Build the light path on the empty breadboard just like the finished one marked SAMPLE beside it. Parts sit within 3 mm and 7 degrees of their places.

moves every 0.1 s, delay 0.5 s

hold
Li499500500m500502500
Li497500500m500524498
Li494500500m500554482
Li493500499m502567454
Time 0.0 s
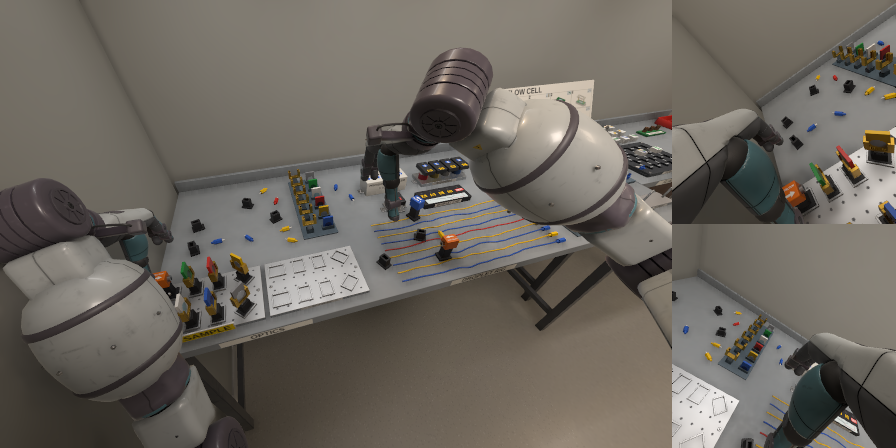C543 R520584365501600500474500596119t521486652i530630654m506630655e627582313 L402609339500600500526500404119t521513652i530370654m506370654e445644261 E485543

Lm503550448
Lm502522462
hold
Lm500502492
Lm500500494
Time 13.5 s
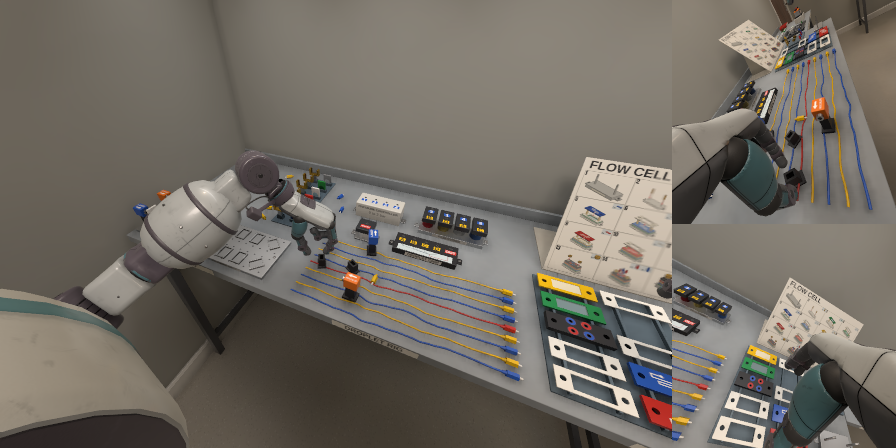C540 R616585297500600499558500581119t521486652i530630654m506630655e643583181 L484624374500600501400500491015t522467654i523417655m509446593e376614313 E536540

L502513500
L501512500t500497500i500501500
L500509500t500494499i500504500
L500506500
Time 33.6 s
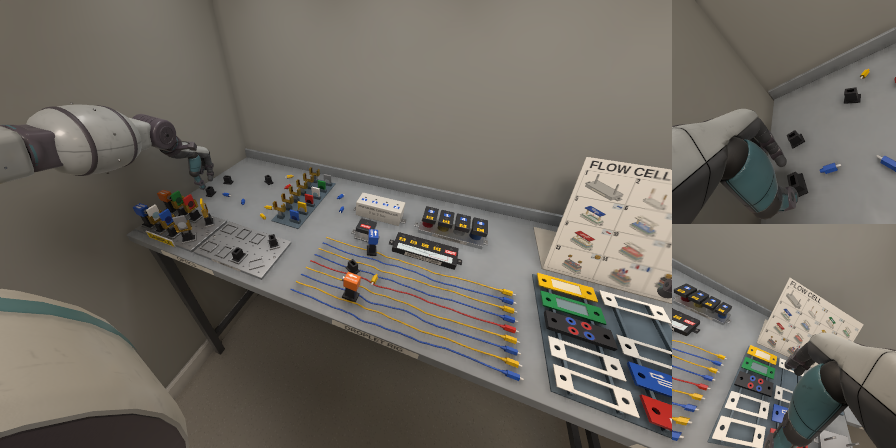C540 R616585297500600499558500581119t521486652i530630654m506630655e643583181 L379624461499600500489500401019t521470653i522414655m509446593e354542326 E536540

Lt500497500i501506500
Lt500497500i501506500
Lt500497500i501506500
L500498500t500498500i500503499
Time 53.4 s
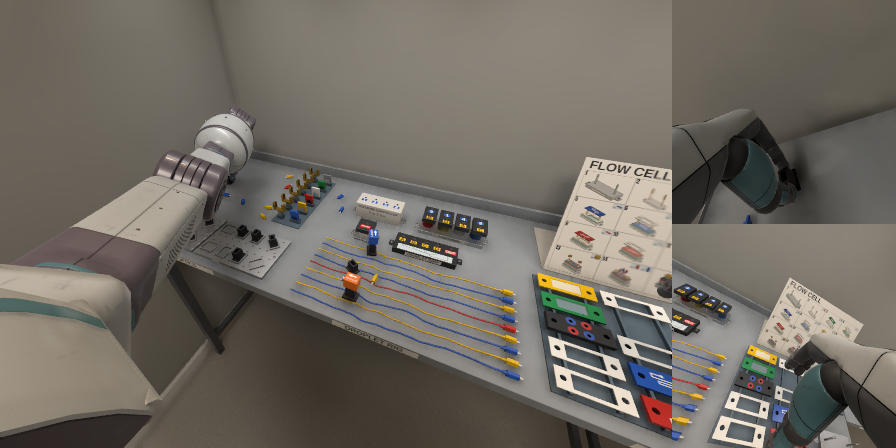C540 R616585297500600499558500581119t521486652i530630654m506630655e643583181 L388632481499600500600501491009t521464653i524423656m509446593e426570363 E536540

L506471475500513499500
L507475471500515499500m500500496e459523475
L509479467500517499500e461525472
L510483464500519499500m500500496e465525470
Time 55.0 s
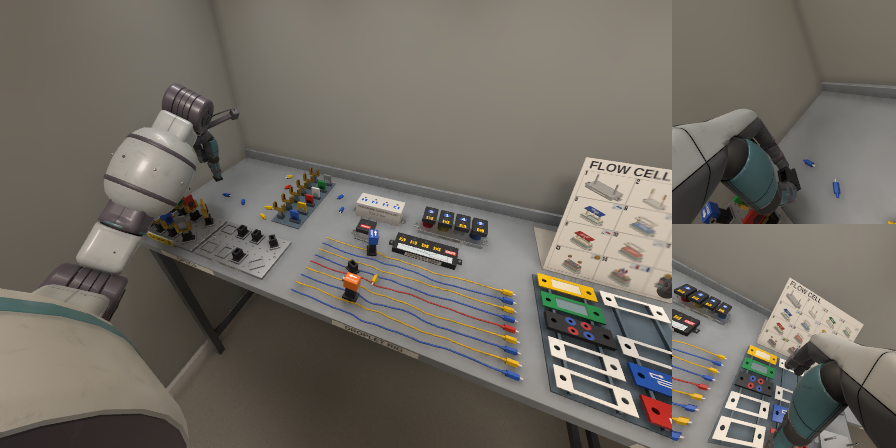C540 R616585297500600500558500581119t521486652i530630654m506630655e643583181 L402601435504600505558502419008t522463653i524424655m509445579e377608321 E536540

L513519451498527497500
L513527455498525497500
L511533462498521498500
L508539473498516498500
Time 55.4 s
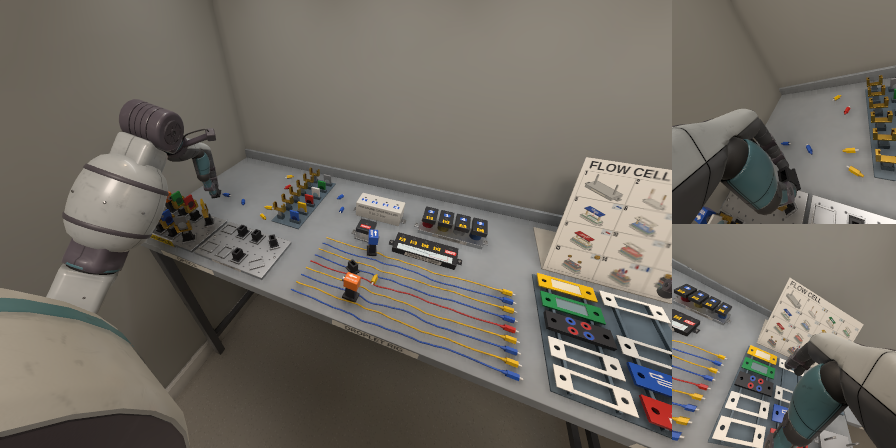C540 R616585297500600500558500581119t521486652i530630654m506630655e643583181 L408602413509600503520501402008t522463653i524424655m509445579e372619303 E536540

L505538483499510498500
L503530492
L501518497e506508490
L500508500e504504498
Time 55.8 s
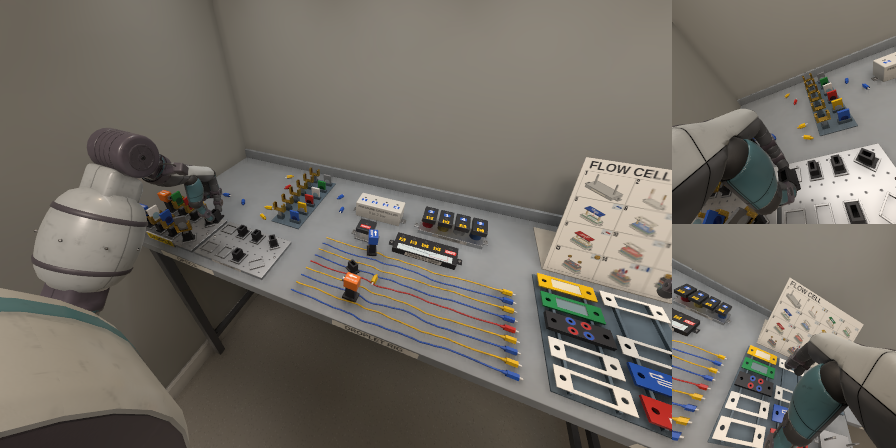C540 R616585297500600500558500581119t521486652i530630654m506630655e643583181 L414610392511599498482500402008t522463653i524424655m509445579e372628286 E536540

L500502500499501500500e501501501
hold
L500500500500500500500
L500501500
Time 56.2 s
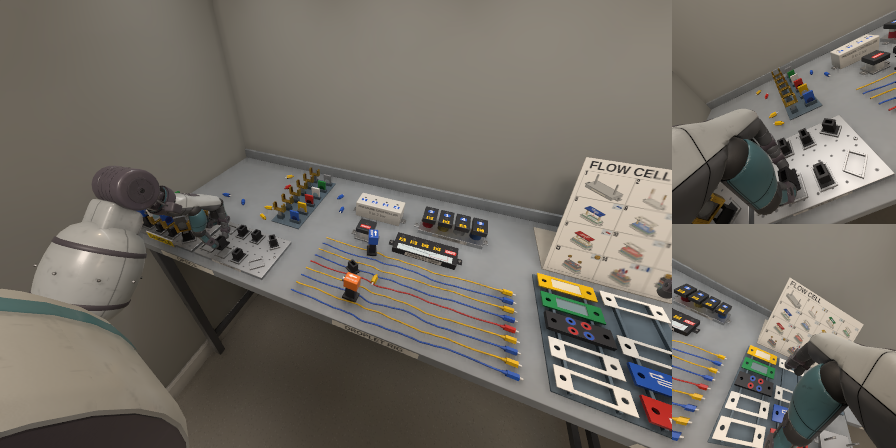C540 R616585297500600499558500581119t521486652i530630654m506630655e643583181 L417624384512599496466500406008t522463653i524424655m509445579e374634273 E536540

L499502500501501500500
L499504500502502500500
L499505500
L499505500501500501500
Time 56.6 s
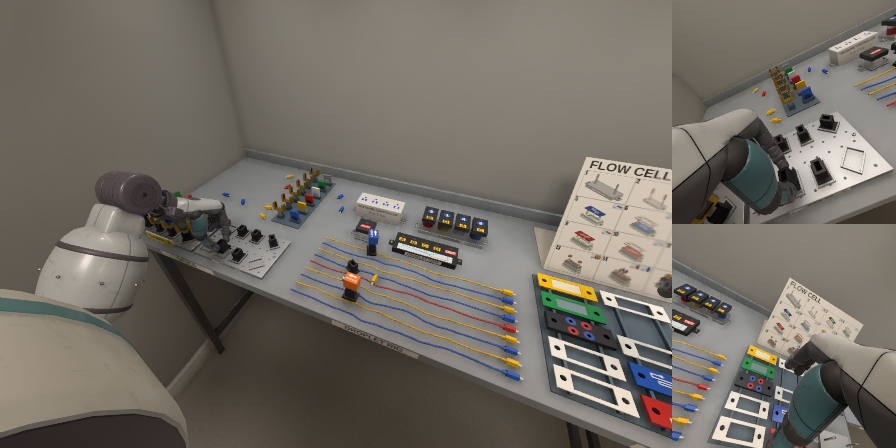C540 R616585297500600499558500581119t521486652i530630654m506630655e643583181 L417626384512599495466499406008t522463653i524424655m509445579e375635272 E536540

L500503500501500503500
L501503500502500505500
L504503499504500509500
L505503498504500510500
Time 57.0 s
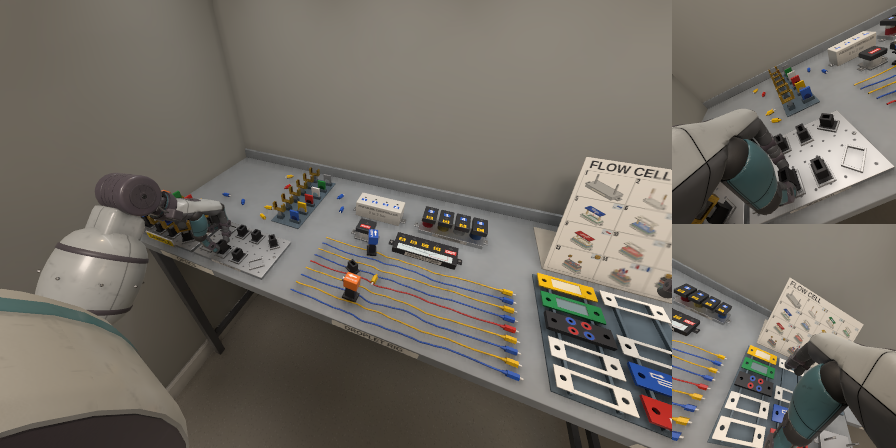C540 R616585297500600499558500581119t521486652i530630654m506630655e643583181 L416627384512599496464501407008t522463653i524424655m509445579e375636271 E536540

L503502498503500506500
hold
hold
hold
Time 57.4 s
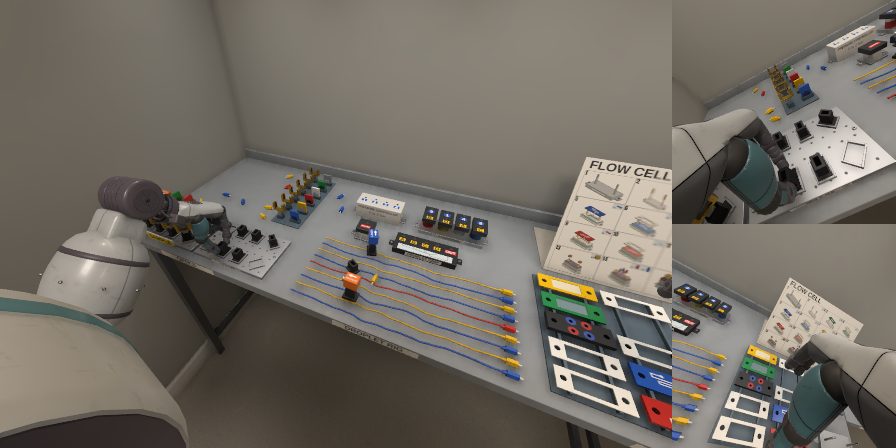C540 R616585297500600499558500581119t521486652i530630654m506630655e643583181 L416629384508600498464501407008t522463653i524424655m509445579e374636270 E536540

Lt500495499i501505499
Lt500499500i500501500
Lt500501500i500499500
hold
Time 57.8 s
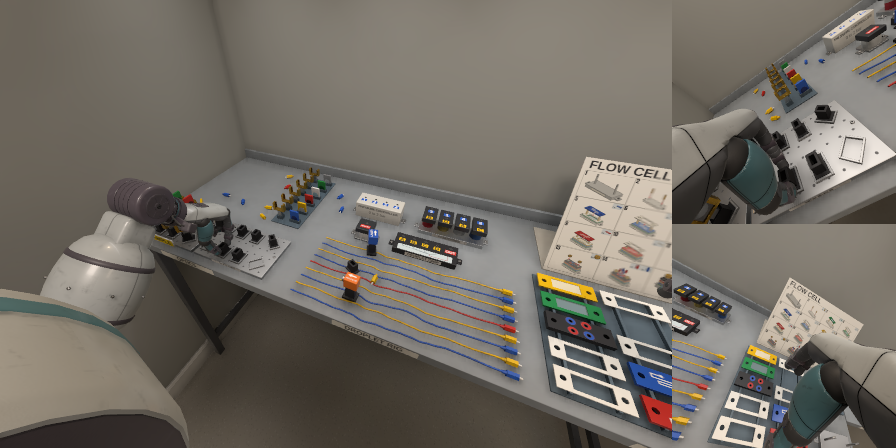C540 R616585297500600499558500581119t521486652i530630654m506630655e643583181 L417629383499600502464502407008t522463653i524424655m509445578e373635269 E536540

Lt500501500i500499500
Lt500501500
Lt500503500i499497500
hold
Lm500500502
Lt500499500i500498500
L500498500t500501500i500497499m500501509
L500491500t500502500i499496499m500501506
L502483500500502501500t500501500i500498500m500500509
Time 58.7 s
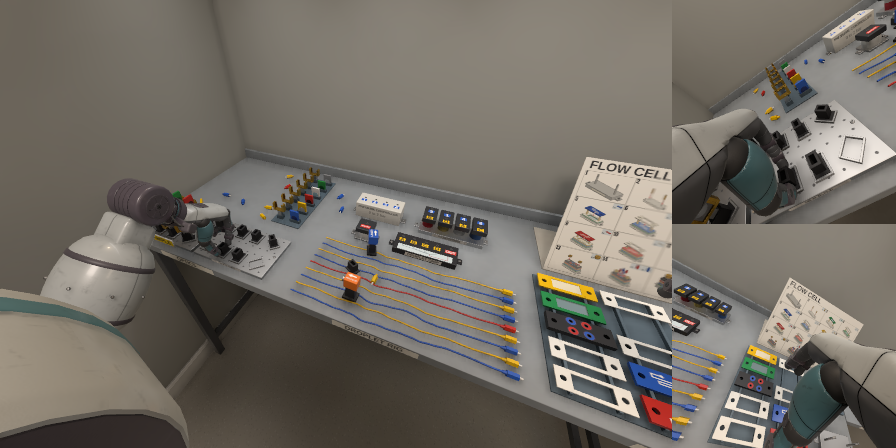C540 R616585297500600499558500581119t521486652i530630654m506630655e643583181 L417629383499600502464502407012t521466653i523421655m509445578e373635268 E536540

L509474499500506501500t500502500i499497500m500500506
L519472497501512502500i500498500m500500506
L533477495502521503500
L543485493502527504500e494486525
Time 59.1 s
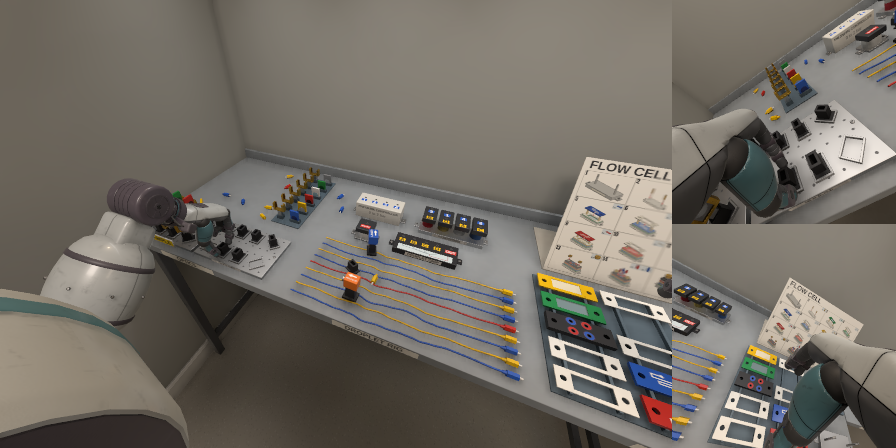C540 R616585297500600499558500581119t521486652i530630654m506630655e643583181 L417629383499600502464502407015t521467653i523418655m509445582e373635268 E536540

L547490492502530503500
L547493492503531503500
L547496492504531502500
L547498491504531501500
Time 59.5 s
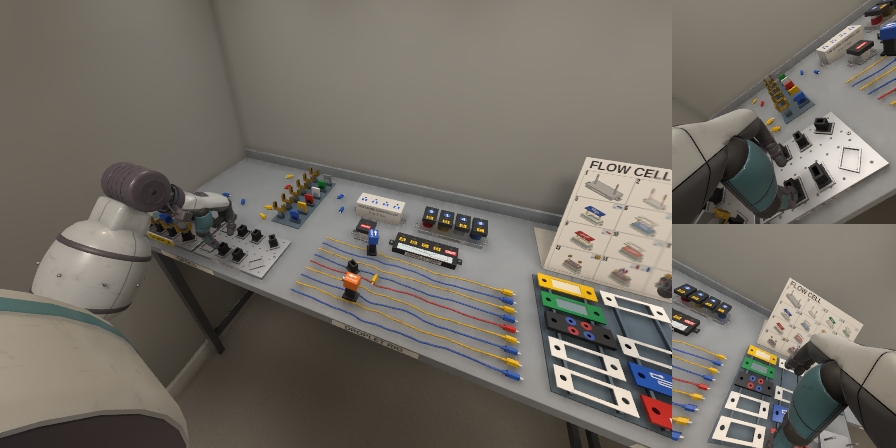C540 R616585297500600499558500581119t521486652i530630654m506630655e643583181 L421620383498600503456502410019t521469653i522414655m509446591e370631275 E536540

L547499491504531501500e504490527
L546499492504531500500e507490529
L546500492504531500500e508490530
L546501492504530499500e511489531
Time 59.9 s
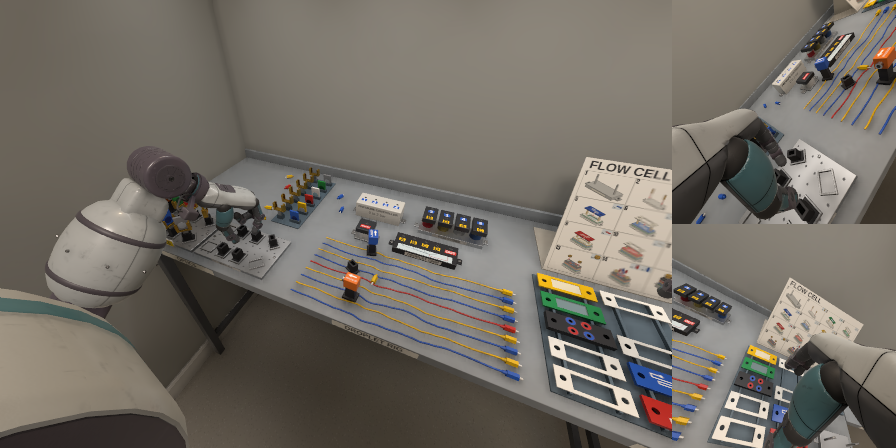C540 R616585297500600499558500581119t521486652i530630654m506630655e643583181 L437615380494600508427501432019t521470653i523414655m509446593e367625286 E536540

L547502492504530499500e514491531
L546502492504531498500e519493531
L546503493504531497500e524496531
L546505493504531497500e529499530
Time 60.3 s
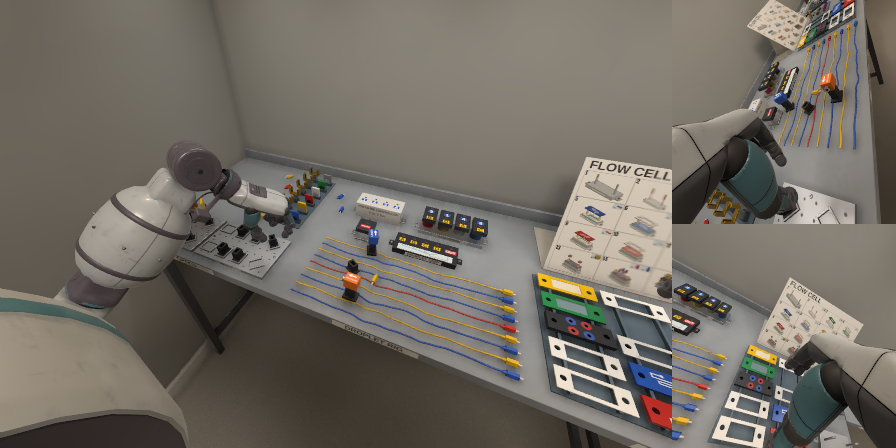C540 R616585297500600499558500581119t521486652i530630654m506630655e643583181 L459614376496598517403501476019t521470653i523414655m509446593e368619297 E536540

L546506493504531497500e534502529
L545509493504530496500e538506526
L543514493503528496500
L535517495502523497500
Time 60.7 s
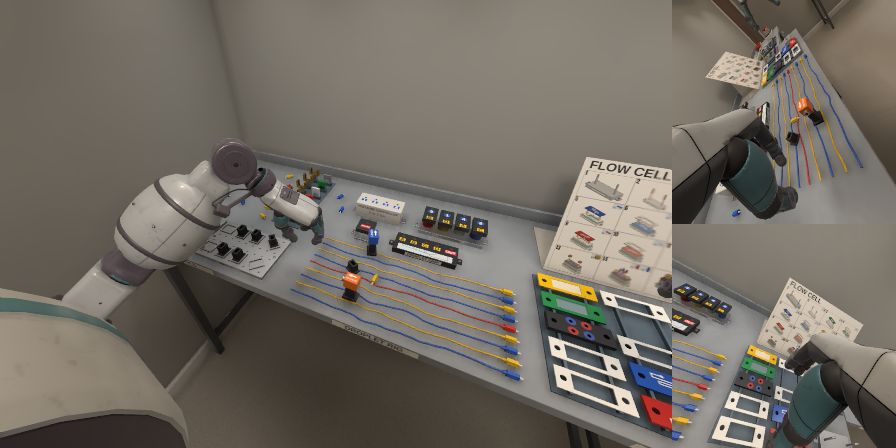C540 R616585297500600499558500581119t521486652i530630654m506630655e643583181 L479614373505597523402500520019t521470653i523414655m509446593e374614311 E536540

L520516497501514498500
L508514498500506499500
hold
hold
